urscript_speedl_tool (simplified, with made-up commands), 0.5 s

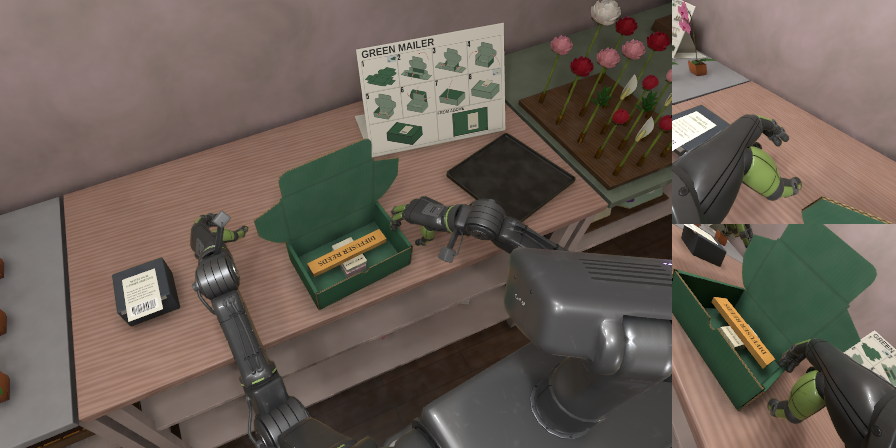R 118 904 645, -23 95 19, -77 -30 57, 50, tips 15 14 124, 24 79 125, 6 79 125, -9 40 66, -21 39 60. L -286 813 618, 31 58 75, 93 -1 -38, 58, tips 15 -10 124, 24 -83 125, 7 -84 125, -10 -41 66, -21 -39 59. Base. Camera 1806, -5 80 60, 100 6 0

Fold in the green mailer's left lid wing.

right: speedl(in_tool([0.000, 0.000, 0.000, 0.00, 0.00, 0.00]), a=5)
right: rq_move(119)
right: set_thumb([0.000, 0.000, 0.000])
right: set_index([0.000, 0.000, 0.000])
right: set_middle([0.000, 0.003, 0.002])
right: set_ring([0.000, 0.000, 0.000])
right: set_little([0.000, 0.000, 0.000])
left: speedl(in_tool([0.030, 0.036, 0.044, 0.00, 0.00, 0.00]), a=5)
left: rq_move(100)
left: set_thumb([0.000, 0.000, 0.000])
left: set_index([0.000, 0.000, 0.000])
left: set_middle([0.000, 0.000, 0.000])
left: set_ring([0.000, 0.000, 0.000])
left: set_little([0.000, 0.000, 0.000])
set_base([0.000, 0.000, 0.000])
